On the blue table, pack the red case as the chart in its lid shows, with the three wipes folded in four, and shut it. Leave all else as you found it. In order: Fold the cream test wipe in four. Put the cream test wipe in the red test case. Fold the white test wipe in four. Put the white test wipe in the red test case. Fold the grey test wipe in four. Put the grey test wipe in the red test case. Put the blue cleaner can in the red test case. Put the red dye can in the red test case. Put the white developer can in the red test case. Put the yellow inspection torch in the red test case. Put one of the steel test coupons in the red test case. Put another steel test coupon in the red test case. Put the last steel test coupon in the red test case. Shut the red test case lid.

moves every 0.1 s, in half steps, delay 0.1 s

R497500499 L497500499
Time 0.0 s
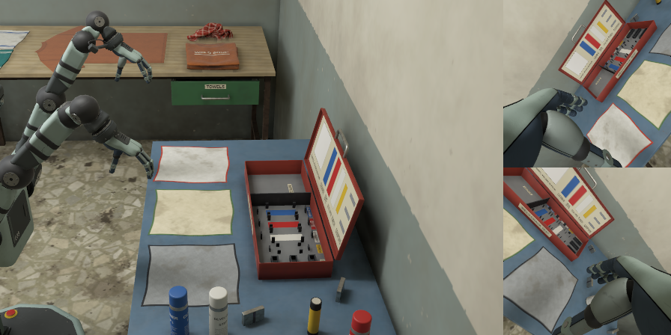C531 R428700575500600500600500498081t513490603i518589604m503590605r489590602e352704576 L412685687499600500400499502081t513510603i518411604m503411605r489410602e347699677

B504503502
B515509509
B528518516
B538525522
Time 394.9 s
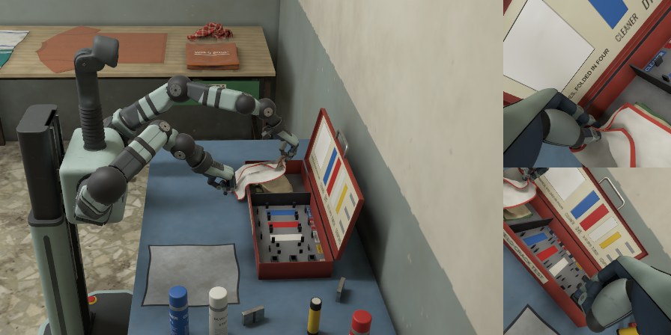C531 R488733603511599502598488515000t518537567i514540605m505537563r492534556e420691544 L537754686490599500401490492000t508469605i516461604m503458608r489462602e446696699

R498508563501494497500
R498508563501494497500
R499508564501494497500e529486539
R500508566501494497500e533488542
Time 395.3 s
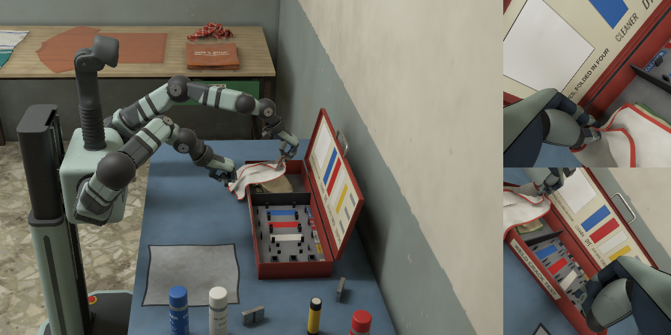C531 R488735617513599503597487519000t518537567i514540605m505537563r492534556e424686552 L537754687490599500401490492000t508469605i516461604m503458608r489462602e446696699

R501510568501492497500
R501510568501492497500
R501510568501494497500
R501510568500494496500
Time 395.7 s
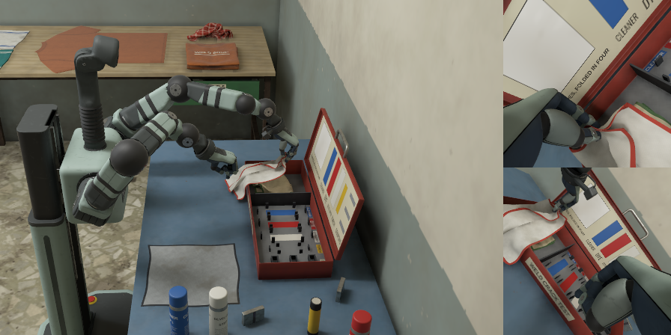C531 R489737632515599504596485524000t518537567i514540605m505537563r492534556e430683562 L537755687490599500401490492000t508469605i516461604m503458608r489462602e446696699

R501512570500494496500
R503510569501494497500
R505510568502494499500
R507510572501494497500
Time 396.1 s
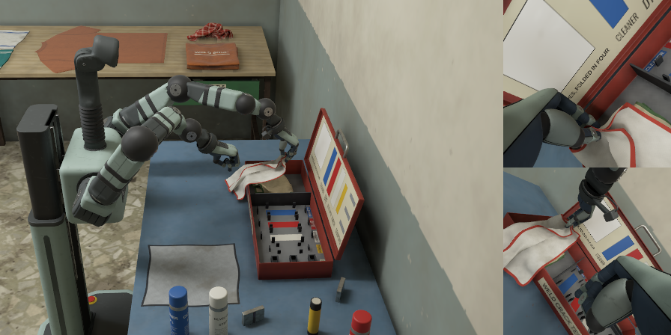C531 R490740647516599505594483529000t518537567i514540605m505537563r492534556e434680575 L537755687490599500401490492000t508469605i516461604m503458608r489462602e446696699

R509510573501494497500
R510508575501494497500e527512563
R514510573501494497500e525516563
R515510570502494499500
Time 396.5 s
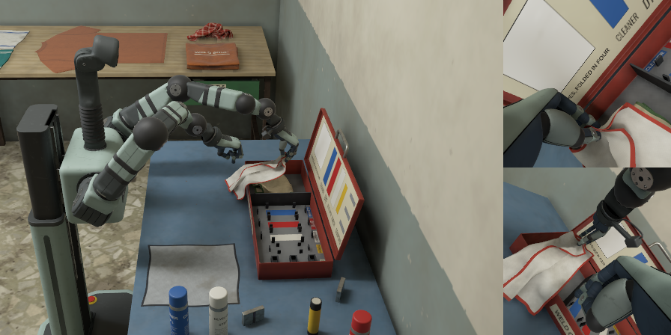C531 R493742664517598506593482533000t518537567i514540605m505537563r492534556e439681589 L537754687490599500401490492000t508469605i516461604m503458608r489462602e446696699

R517510565502494499500
R517510560501494497500
R517512556501496497500
R516514550501496497500
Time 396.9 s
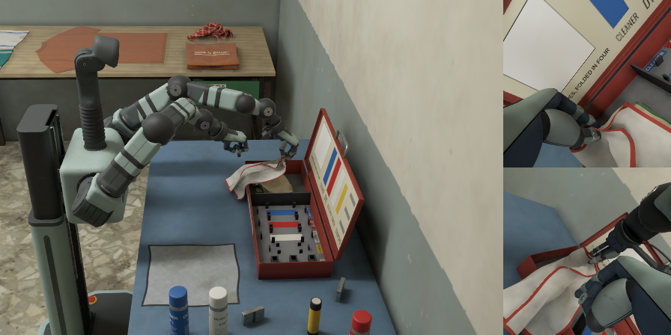C531 R497745678518598507591481537000t518537567i514540605m505537563r492534556e442684603 L537754687490599500401490492000t508469605i516461604m503458608r489462602e446696699

R518514543501494497500 L497500499
R517514536
R516514530502496499500
R515518524
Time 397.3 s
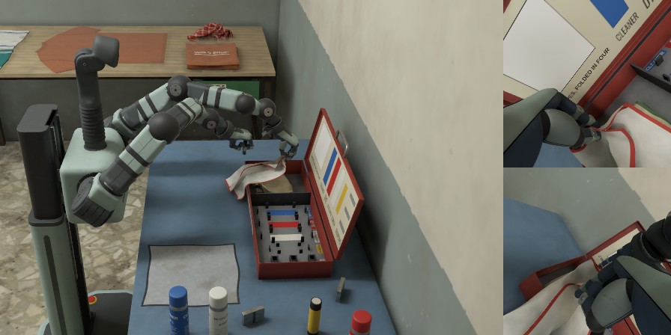C531 R501748688518598508590480540000t518537567i514540605m505537563r492534556e444688612 L537755687490599499401490492000t508469605i516461604m503458608r489462602e446696699

R516524519
R516530515
R517534512
R512526508
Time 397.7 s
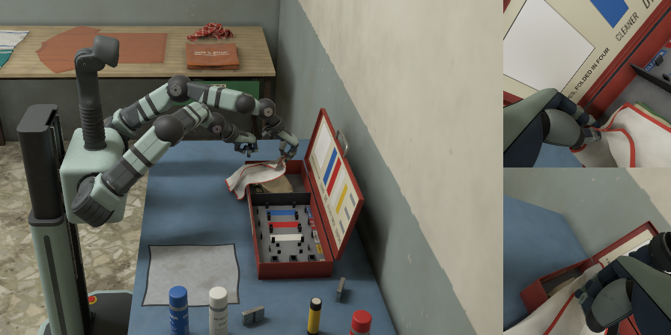C531 R505754692518598508589480540000t518537567i514540605m505537563r492534556e446693617 L537755687490599499401490492000t508469605i516461604m503458608r489462602e446696699

R503510503
hold
hold
hold
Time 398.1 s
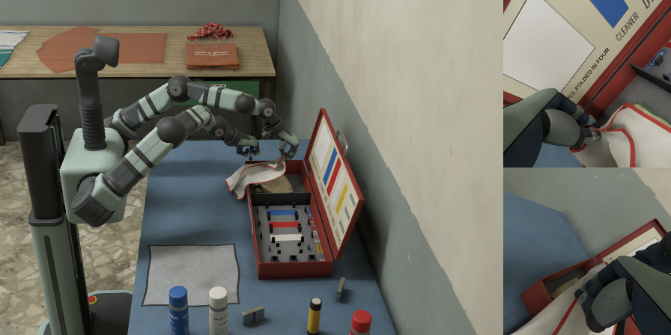C531 R506757693518598508589480540000t518537567i514540605m505537563r492534556e448695619 L537755687490599499401490492000t508469605i516461604m503458608r489462602e446696699

hold
hold
R500498496
hold
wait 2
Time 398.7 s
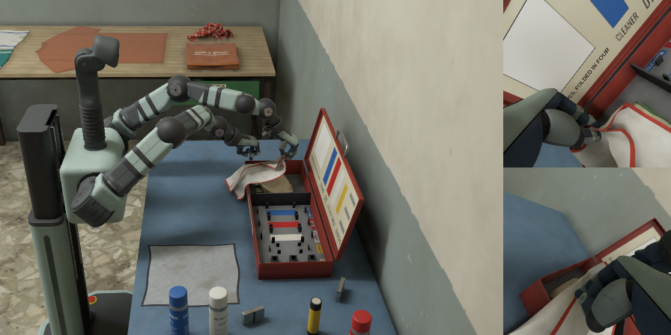C531 R507757693519598509589480540000t518537567i514540605m505537563r492534556e448695618 L537755687490599499401490492000t508469605i516461604m503458608r489462602e446696699

R497502499
R496506500
R496508502
R496508502499498498500
R496510502
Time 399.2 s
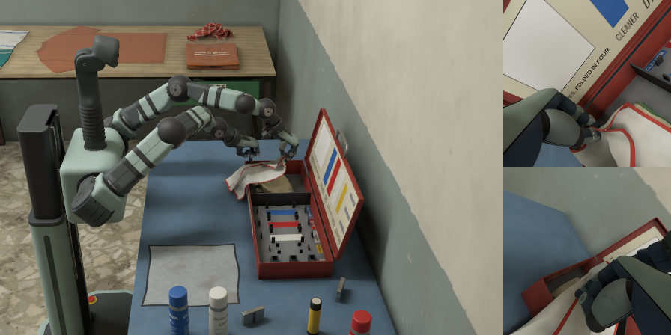C531 R506758693519598509589480540000t518537567i514540605m505537563r492534556e448695619 L537755687490599499401490492000t508469605i516461604m503458608r489462602e446696699

R497510499
R497510497
R497510497
R498510496
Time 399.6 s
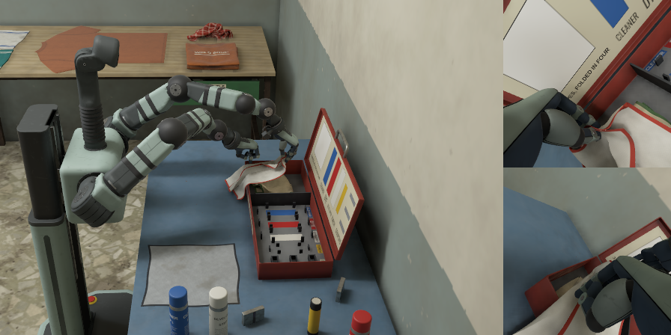C531 R506761693519598508589479541000t518537567i514540605m505537563r492534556e448696619 L537755687490599499401490492000t508469605i516461604m503458608r489462602e446696699

R497508495
R498506490
R499502487
R499498487
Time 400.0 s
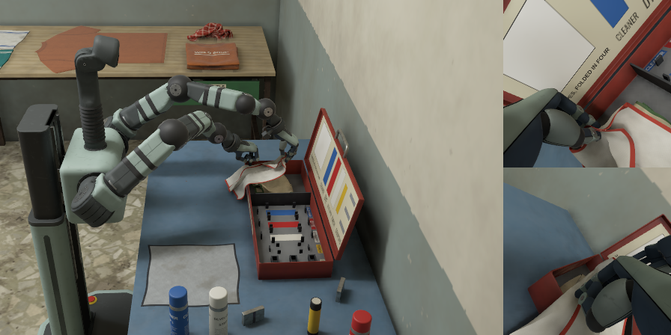C531 R506763692519598508589479541000t518537567i514540605m505537563r492534556e449697619 L537755687490599499401490492000t508469605i516461604m503458608r489462602e446696699

R499498487
R497498488
R499498487
R499498487
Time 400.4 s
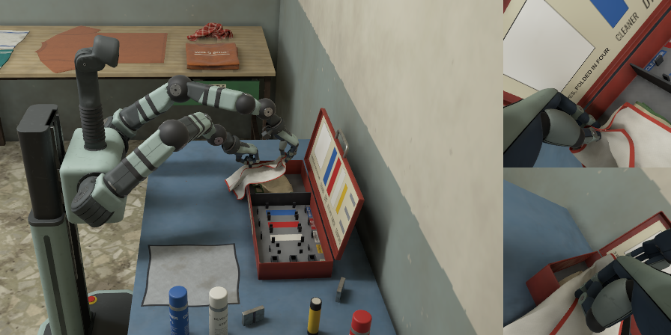C531 R506763690519598508589479541000t518537567i514540605m505537563r492534556e449696616 L537755687490599499401490492000t508469605i516461604m503458608r489462602e446696699

R499498487e509504487
R499498487
R499498487
R499498487
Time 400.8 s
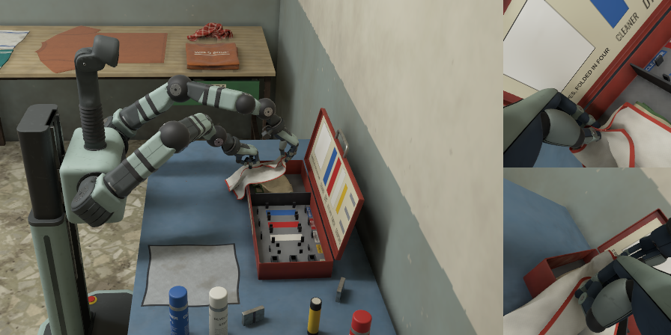C531 R506763687519598508589479541000t518537567i514540605m505537563r492534556e451696614 L537755687490599499401490492000t508469605i516461604m503458608r489462602e446696699

R499498487
R499498487
R499498487
R499498487
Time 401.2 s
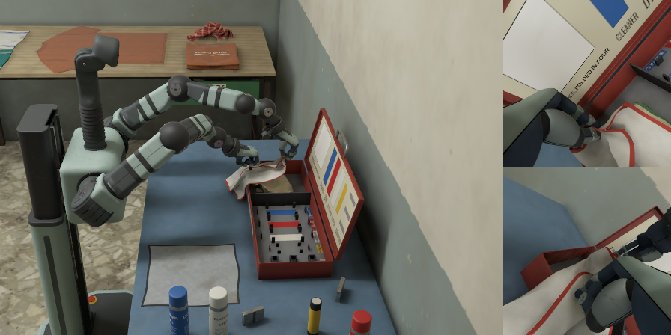C531 R506762685519598508589479541000t518537567i514540605m505537563r492534556e451695611 L537755687490599499401490492000t508469605i516461604m503458608r489462602e446696699

R499498487
R499498487
R499498487
R499500487
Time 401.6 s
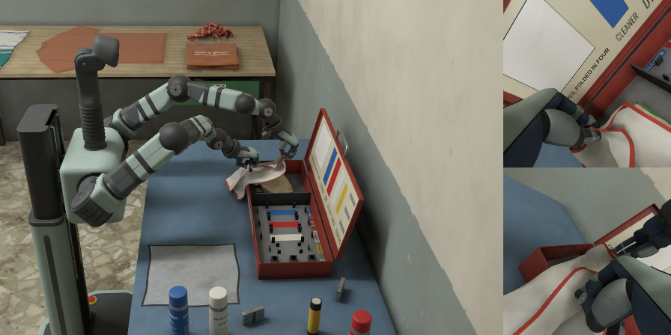C531 R506762682519598508589479541000t518537567i514540605m505537563r492534556e451694609 L537755687490599499401490492000t508469605i516461604m503458608r489462602e446696699

R499500487
R499498487
R499498487
R499498487
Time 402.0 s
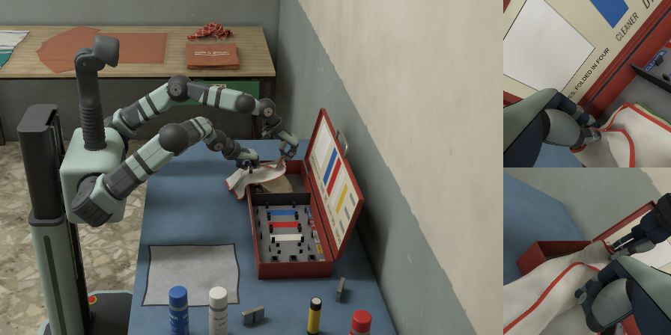C531 R507762680519598508589479541000t518537567i514540605m505537563r492534556e451694607 L537755687490599499401490492000t508469605i516461604m503458608r489462602e446696699

R499498487
R499498487
R499498489
R499498489
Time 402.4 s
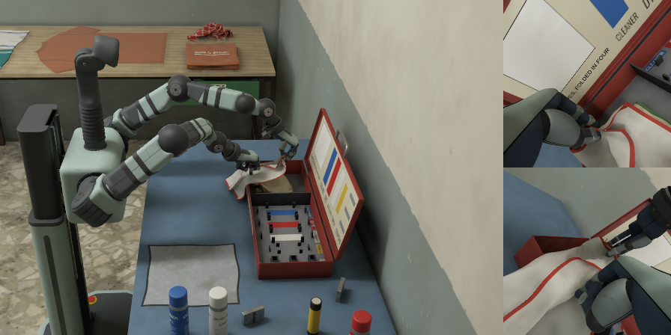C531 R507762677519598508589479541000t518537567i514540605m505537563r492534556e451693604 L537755687490599499401490492000t508469605i516461604m503458608r489462602e446696699

R499498487
R499498487
R499498487
R499498487
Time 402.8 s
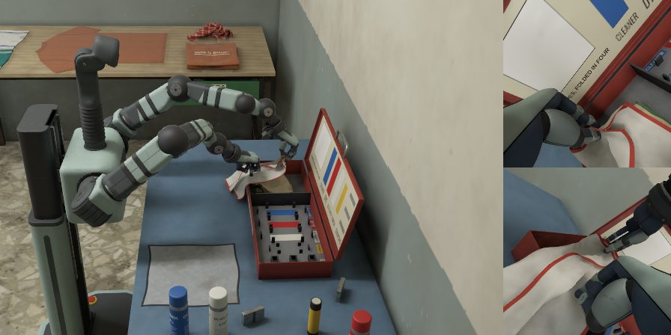C531 R507762675519598508589479541000t518537567i514540605m505537563r492534556e451693602 L537755687490599499401490492000t508469605i516461604m503458608r489462602e446696699

R499498487
R499500487
R499500489
R501498488
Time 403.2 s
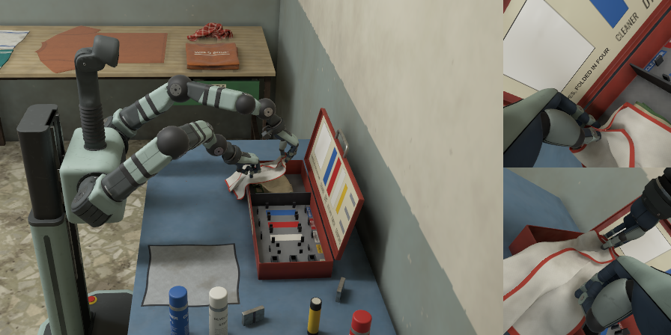C531 R507762672519598508589479541000t518537567i514540605m505537563r492534556e451693600 L537755687490599499401490492000t508469605i516461604m503458608r489462602e446696699

R499498487
R499498487
R499498487
R499498487
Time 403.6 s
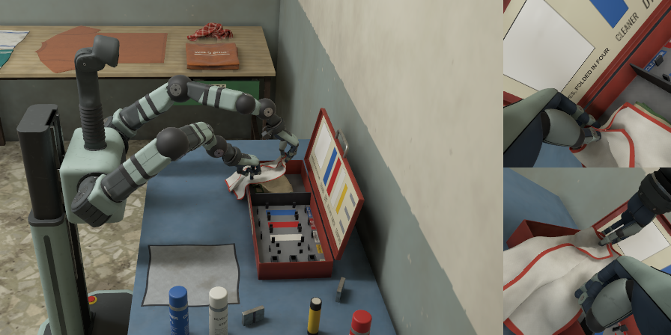C531 R508762670519598508589479541000t518537567i514540605m505537563r492534556e451692597 L537755687490599499401490492000t508469605i516461604m503458608r489462602e446696699

R499498489500502500500
R499498489
R499498487500502500500
R499496487500504500500
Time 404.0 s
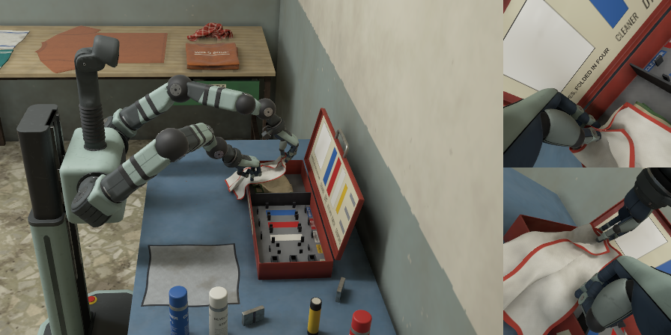C531 R508762667519598508589479540000t518537567i514540605m505537563r492534556e451692595 L537755687490599499401490492000t508469605i516461604m503458608r489462602e446696699

R497496488500504500500
R498494490500504500500
R498494490
R498494490500502500500
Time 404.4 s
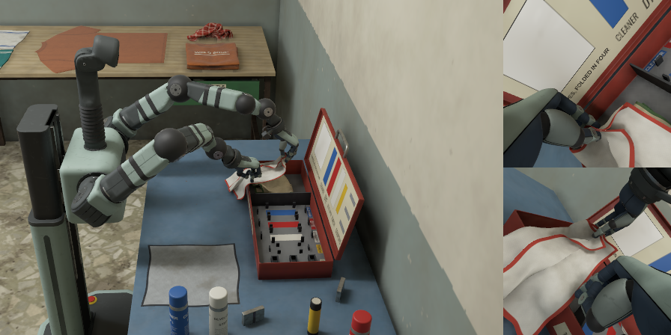C531 R508761665519598508590479538000t518537567i514540605m505537563r492534556e450691594 L537755687490599499401490492000t508469605i516461604m503458608r489462602e446696699

R499494487500504500500
R499494487
R498494490500502500500
R497496493500502500500
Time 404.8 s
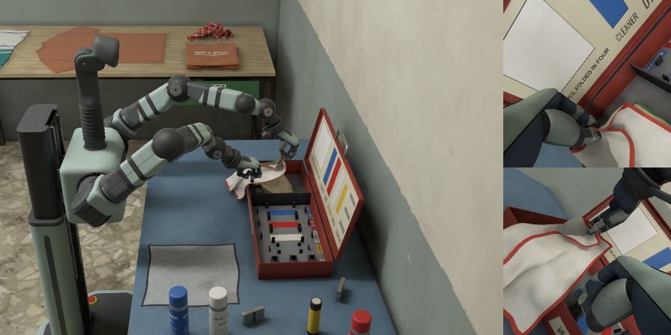C531 R508760662519598507591479536000t518537567i514540605m505537563r492534556e450690593 L537755687490599499401490492000t508469605i516461604m503458608r489462602e446696699

R497498495
hold
hold
hold
